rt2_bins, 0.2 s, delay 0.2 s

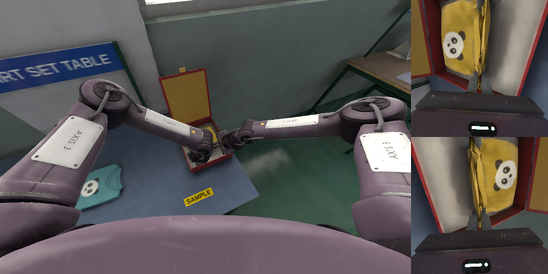R 539 -70 52, 46 26 -85, 78 33 53, 7. L 486 54 51, 51 16 -85, -78 -33 -53, 8. Base. Head 0 54. Camera 130 -1 695, 58 0 -82, 0 -100 0

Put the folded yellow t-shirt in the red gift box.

0 125 127 123 128 128 128 239 125 126 123 128 128 128 244 128 128 128 128 128
